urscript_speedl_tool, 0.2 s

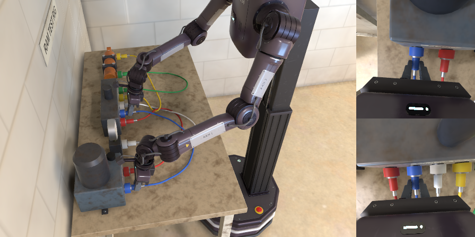R -241 1031 1163, -27 96 -4, -19 -1 98, 18. L -167 1028 738, -27 96 -5, -16 1 99, 18. Base. Camera 1088, -1 68 73, 100 1 0

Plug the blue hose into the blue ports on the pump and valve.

speedl(in_tool([-0.041, -0.001, -0.005, 0.00, 0.00, 0.00]), a=5) # right
rq_move(255) # right
speedl(in_tool([-0.042, -0.001, -0.007, -0.02, -0.03, 0.01]), a=5) # left
rq_move(255) # left
set_base([0.002, 0.001, 0.00])
